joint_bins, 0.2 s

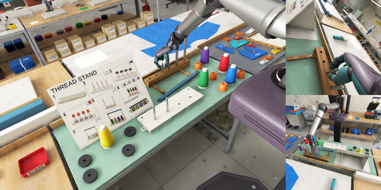R joints 5 80 -3 50 -125 -42 82, 729 30 85, 0 0 -100, 61 79 0, 13, tips 15 33 124, 24 60 125, 7 61 125, -10 40 66, -22 39 60. Torso joints 846. Base. Camera -110 528 690, 71 -29 -64, -46 -88 -11

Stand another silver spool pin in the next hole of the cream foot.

128 128 128 128 128 128 128 14 128 130 128 128 126 128 128 126 128 128 128 128 128 128 128 128 128 128 128
